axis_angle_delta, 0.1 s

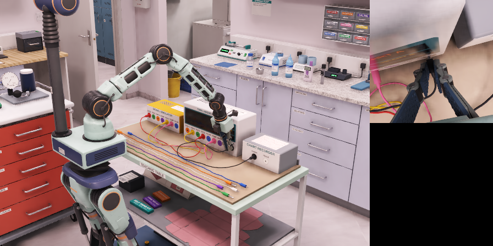R 635 -227 74, 34 1 -94, -1 -100 -2, 12. Base. Camera -982 -1633 1036, 64 68 -36, 73 -69 0

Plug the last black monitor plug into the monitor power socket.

position: 1.1 0.0 0.1; rotation: -0.36 -0.92 -0.19 0.7; gripper: 0.0
base: 0.0 0.0 0.0
